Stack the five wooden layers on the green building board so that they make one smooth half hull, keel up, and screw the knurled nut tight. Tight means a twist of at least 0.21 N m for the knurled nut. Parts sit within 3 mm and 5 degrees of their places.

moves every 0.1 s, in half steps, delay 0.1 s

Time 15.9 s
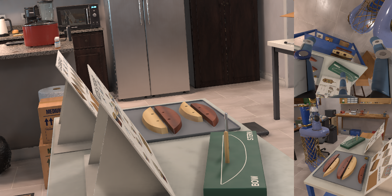C513 R639536582499600500502500400142t500418647i571541647m429541647e698461527

hold
B501498500
B504493501
B508487502
B512481504
B516475505
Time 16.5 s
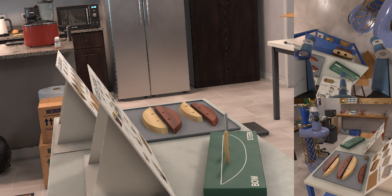C513 R637536586499600500502500400142t500418647i571541647m429541647e696461530

B520468505
B524462506
B527458508
B530454509
B532449509
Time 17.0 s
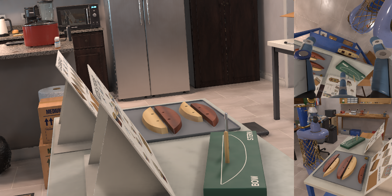C513 R620536605499600500505500400142t500418647i571541647m429541647e681461553

B534446509
B536443510
B538441510
B538440510
B538440510
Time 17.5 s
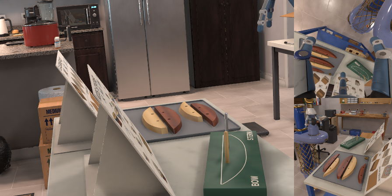C513 R599536630499600500508500400142t500418647i571541647m429541647e663461576

B538441511
B538442511
B537443510
B535445509
B532448509
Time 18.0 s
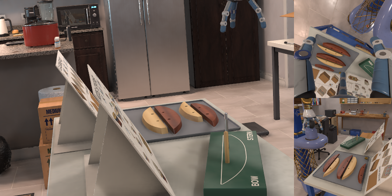C513 R573536656499600500512500401142t500418647i571541647m429541647e640461605

B530453508
B527457507
B524462507
B521467506
B517473505
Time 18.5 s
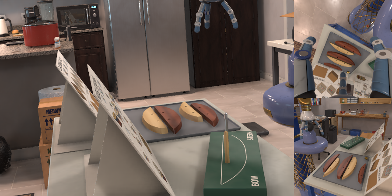C513 R554536676499600500515500401142t500418647i571541647m429541647e621461627

B513480504
B509486502
B505492501
hold
hold
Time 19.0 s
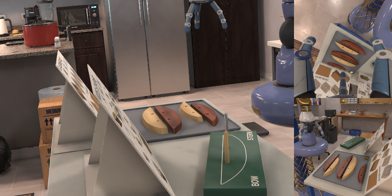C513 R547536682499600500516500401142t500418647i571541647m429541647e613461636

hold
hold
R483502482500516500500t500502500i498499500m502499500
R463508461500534500500t500505502i493496503m507496503
R441522443500550500500t500502500i499499500m501499500
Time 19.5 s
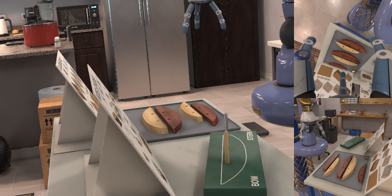C513 R544537679499600500507500400142t500419647i570540647m430540647e612461636

R429538431500564500500t500506499i495497499m505497499
R429558429500568500500t500508500i496498500m504498500
R435572434500566500500t500507502i490495503m510495503
R442584441500564500500t500499499i500500499m500500499
R448590447500562500500t500502499i497498499m503498499
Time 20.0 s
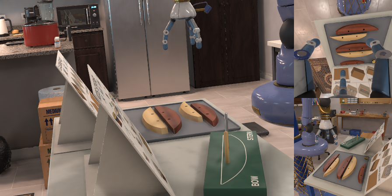C513 R526551662501600501451501413126t500429648i561536649m439536649e597463628

R449594450501562503500t500507499i496497498m504497498
R450594451501562503500t500510500i493496499m507496499e425540450
R451594449499564502500t500510500i491495499m508495499e425548447
R450594451499562502500t500508499i491495499m509495499e427552451
R453592455501556503500t500506500i492495500m508495500
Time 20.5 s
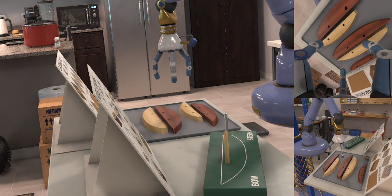C513 R512577648501600500410501456108t500438647i553531647m446531647e576473615

R458584458501546503500t500505500i495497500m505498500
R471562471499526502500t500506500i497498500m504498500
R485538486499510502500t500501501i491495500m509495500
R496520495t500497500i499500500m501499500
R499508497t500501500
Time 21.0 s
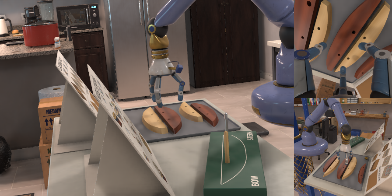C513 R504594640501600500401501483088t500445647i544525647m456525647e562485608

R498502499t500503499i503502500
hold
hold
hold
R505520496
R508540491
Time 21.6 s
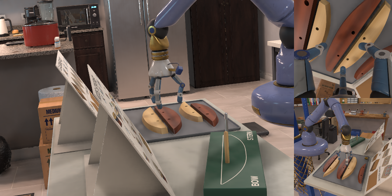C513 R504594640501600500402501483090t500447646i546526647m454526647e562486607

R508544491
R503536495
R499524497501500503500
R498512499
R497506498
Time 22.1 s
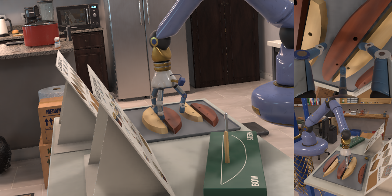C513 R505604638500600500402500483090t500447646i546526647m454526647e559489607

R494504499
R494504499
R496506500
R499508502
R500510500
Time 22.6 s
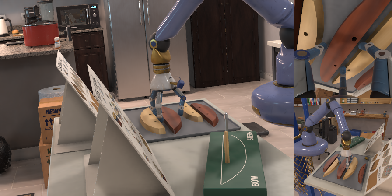C513 R504606638500600500402500482090t500447646i546526647m454526647e558490607

R500510500
R502510501
Re496508495
hold
hold
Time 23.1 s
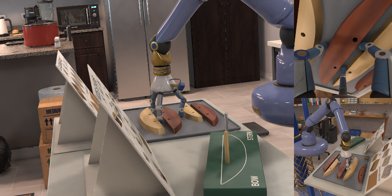C513 R504607638499600500402499482090t500447646i546527646m454526646e557491606

hold
R500504500499500497500t500505500i495497500m505497500
R500500500
Rt500505500
Rt500498500i495498500m505497500
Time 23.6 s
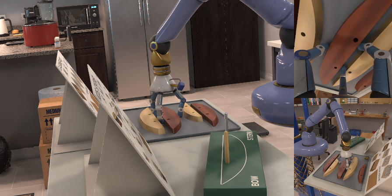C513 R504607638500600500402500482083t500451646i543524646m457525646e557491607

Ri495498500m505498500
Ri496498500m505497500
Rt500499500i496497500
Ri496497500m504497500
Ri496497500m504498500
Ri496497500m504498500
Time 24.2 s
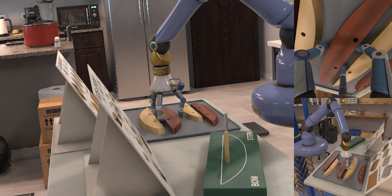C513 R504607638500600500402500482076t500448646i537521646m462522646e557492606

Ri496497500m504498500
Ri496498500m504498500
Ri496498500m504498500
Ri501500500m504498500
Ri501500500m503497500
Rm503497500
Rm503497500
Rm503497500
Rm503497500
Rm503497500
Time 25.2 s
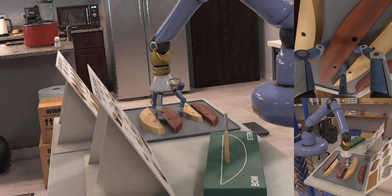C513 R504607638500600500402500482069t500448646i533519646m469519646e557492606

Rm504497500
R501500498
R501494498
R500484500t500502500i499499500m500499500
R499478502t500511499i488493497m510493496
R500476500t500521497i477487492m520487491
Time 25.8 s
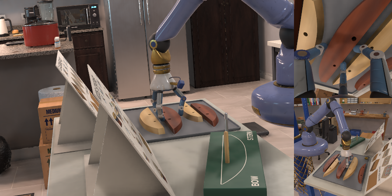C513 R504605638500600500402500482066t500448646i533519646m472517646e558491606

R500478500t500523496i474485489m524485488
R500480500t500521495i478487490m522487490
R500486500t500517496i484491493m516491493
R500492500t500495504i512507509m488507510
Rt500495505i509507509m490508510
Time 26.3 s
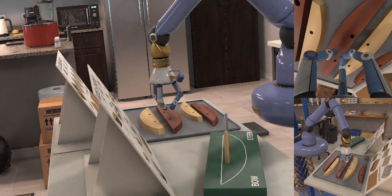C513 R504600638500600500402500482006t500479641i507502637m496500637e560488607

Rt500496505i507506508m492507509
Rt500495503m499501503
Rt500463500i498499501m503499501
Rt500465499i496498500m504497500
Rt500478498i496497500m504497500
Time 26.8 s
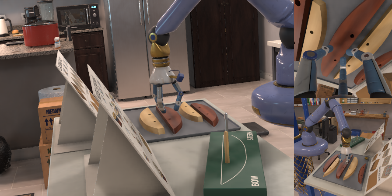C513 R504600638500600500402500482037t500453649i515509647m488507647e560488607

Rt500501498i496497500m504497500
Rt500508500i496497500m505498500
Rt500507500i495498500m505498500
Rt500506500i495498500m505498500
Rt500505500i495498500
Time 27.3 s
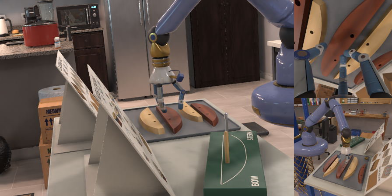C513 R504600638500600500402500482031t500447647i509505647m494504647e560488607

Rt500505500i495497500
Rt500505500m502499499
Rt500505500i496498499
Rt500505500
Rt500505500
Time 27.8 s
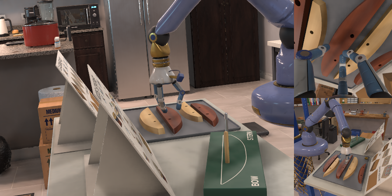C513 R504600638500600500402500482023t500455647i507503648m494502648e560488607

Rt500505500
Rt500505500
Rt500505500
Rt500505500
Rt500505500
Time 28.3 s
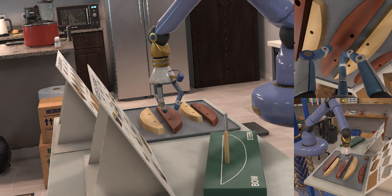C513 R504600638500600500402500482019t500462647i507503648m494502648e560488607

Rt500505500
Rt500505500
Rt500505500
Rt500505500
Rt500506500
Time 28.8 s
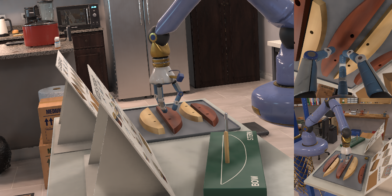C513 R504600638500600500402500482014t500470647i507503648m494502648e560488607

Rt500506500
Rt500506500
Rt500506500
Rt500506500
Rt500506500
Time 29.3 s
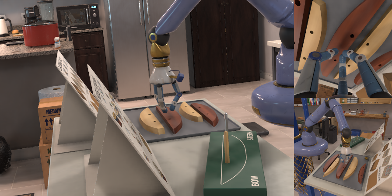C513 R504600638500600500402500482008t500479647i507503648m494502648e560488607

Rt500506500
Rt500506500
Rt500501500i507505498m493506499
R503498499500504500500t500494500i512508499m488508499
Rt500487500i516510499m484511499
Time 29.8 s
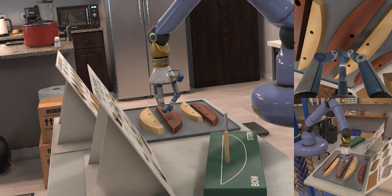C513 R504600638500600500401500483006t500485647i508504647m492504647e560488607

R504500500t500483500i518510500m482510500
R504504500t500482500i517510500m482510500
Rt500482500i517510500m482510500
R502508501t500482500i517510500m483510500
R502520501t500485500i515508500m486509500
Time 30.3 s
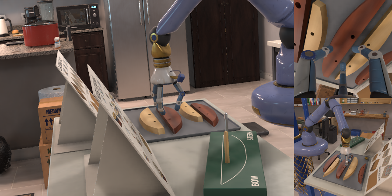C513 R505600638500600500401500484062t500460647i533519647m467519647e561488606

R502526501
R501524498m495503500
R501522498
R500518500
R500512500
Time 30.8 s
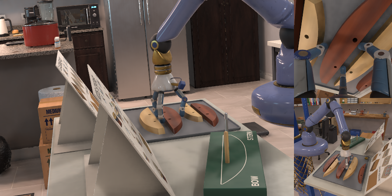C513 R505607638500600500401500484087t500448647i545525647m455526647e558490607

Ri500501500
R500506500i500501500
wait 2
R500502500t500504500i495498500m504498500
R500500500
Rt500505500
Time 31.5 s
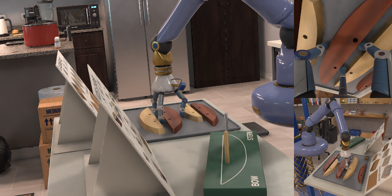C513 R505607638499600500401499484085t500450647i544525647m456525646e557491607

Rt500499499i496498500m504498500
Ri496497500m504497500
Ri496497500m504497500
Rt500499500i496497500m504498500
Ri496497500m504498500
Ri496497500m504498500
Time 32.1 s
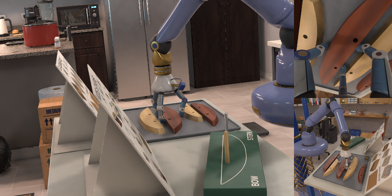C513 R505607638500600500401500484075t500449646i537521647m462522646e557491607

Ri496497500m504498500
Ri496497500m504498500
Ri499500500m504497500
Ri501500500m504497500
Rm504497500
Rm504497500
Rm504497500
Rm504497500
R500502500500502500500m504497500
Rm504497500
